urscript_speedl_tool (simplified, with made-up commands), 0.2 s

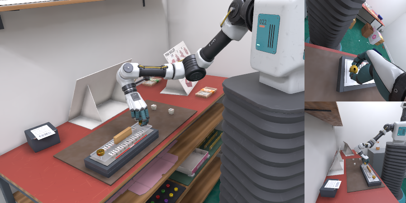R -87 547 1034, 0 100 0, 49 0 -87, 23, tips 16 28 124, 23 66 125, 6 66 125, -10 41 59, -21 41 53. Base. Camera 637, -3 40 92, 100 7 0

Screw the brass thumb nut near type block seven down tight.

speedl(in_tool([0.001, -0.003, 0.000, 0.03, 0.00, 1.59]), a=5)
rq_move(235)
set_thumb([0.000, 0.000, 0.000])
set_index([0.000, 0.000, 0.000])
set_middle([0.000, 0.000, 0.000])
set_ring([0.000, 0.000, 0.000])
set_little([0.000, 0.002, -0.005])
set_base([0.000, 0.000, 0.00])
